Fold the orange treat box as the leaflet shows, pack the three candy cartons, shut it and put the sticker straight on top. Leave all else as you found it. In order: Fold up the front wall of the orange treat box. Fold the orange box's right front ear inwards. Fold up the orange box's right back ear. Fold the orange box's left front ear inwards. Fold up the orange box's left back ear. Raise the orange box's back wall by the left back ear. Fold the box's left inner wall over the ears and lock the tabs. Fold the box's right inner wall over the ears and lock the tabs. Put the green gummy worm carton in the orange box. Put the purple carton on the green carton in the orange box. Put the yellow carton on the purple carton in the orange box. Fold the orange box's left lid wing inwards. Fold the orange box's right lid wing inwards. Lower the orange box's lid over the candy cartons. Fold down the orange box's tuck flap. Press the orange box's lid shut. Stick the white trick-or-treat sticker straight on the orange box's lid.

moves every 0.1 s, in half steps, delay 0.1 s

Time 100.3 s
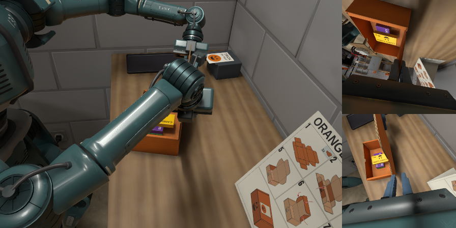C541 R517613378517583553598490485015e455585300 L518626437488569428599502485006e454587501

R504560498
R501540502497500499500
R500520500
R500504500500500500500
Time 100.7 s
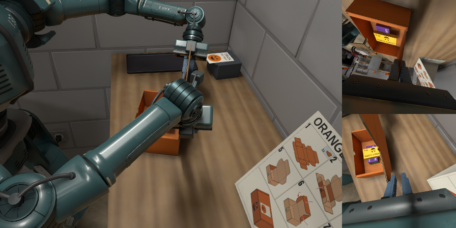C541 R518624378518584551598488485014e454589299 L518626437488569428599502485006e454587501

R500500500
hold
R498500501500500500514
R494500501503496501500
R487500504504494504522
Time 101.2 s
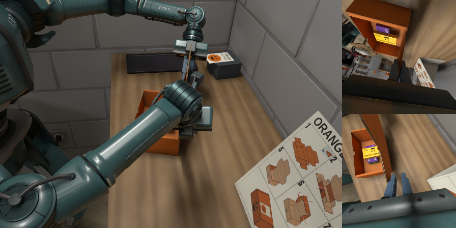C541 R518624378518584551598488485018e454589299 L518626437488569428599502485006e454587501

R477500512508496507500
R472500520510498506516
R476500532512500507500
R480500541513500509507
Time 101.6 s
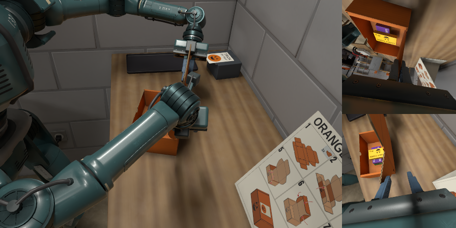C541 R514624380513582556599493488049e453591298 L517626437486568428599502483006e454587500

R485498550515500508500
R490498552516500505500
R496498551516500505500
R504500549513500505489 L500500496
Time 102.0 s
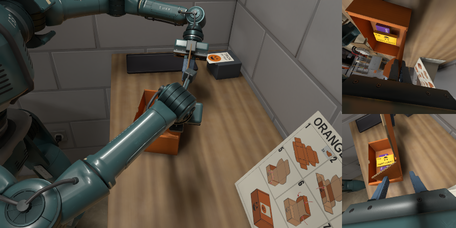C541 R511624389508576564599500488056e454595302 L518626437487568428599502485006e454587501

R509502545512500501500
R511502539511502499472
R513504522508502498500
R512504507506500499476
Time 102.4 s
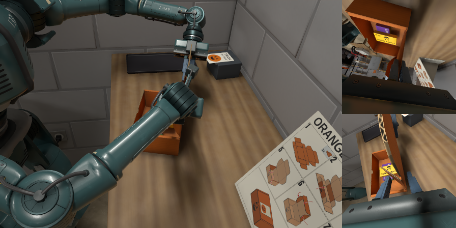C541 R512624399507570571599503488038e456598308 L518626437488568428599502485006e454587501

R509504500
R505502497500502500480
R503500496
R504498496
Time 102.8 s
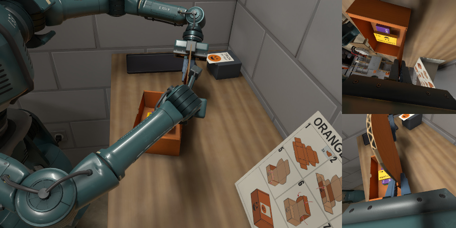C541 R514625400507568573599503488008e456599309 L518626437488568428599502485006e454587501

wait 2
R504498498
R504500498
R504500500
R503502501499504498510
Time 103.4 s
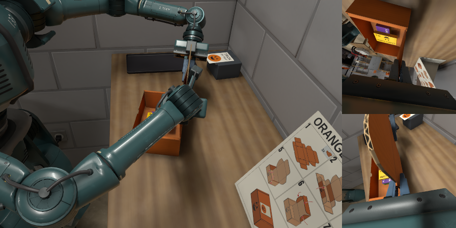C541 R514624400506568573599503489007e456599310 L518626437488568428599502485006e454587501

R500502500499504498509
R496498497500504500517
R492484484500502500500
R491464464
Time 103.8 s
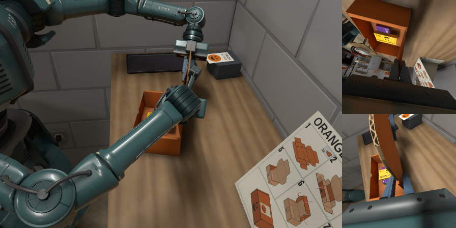C541 R513624399507568573599503488024e456599309 L518626437488568428599502485006e454587501

R492450448
R494444443
R495456453
R497472470
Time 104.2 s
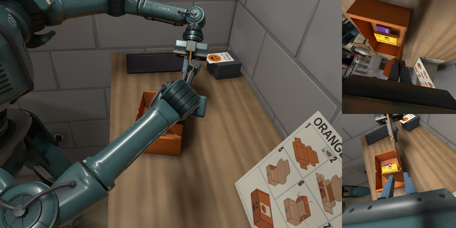C541 R512613388508568573599502487026e454595301 L518626437488568428599502485006e454587501

R498488487 L500500500500500500500
R500496496
hold
hold
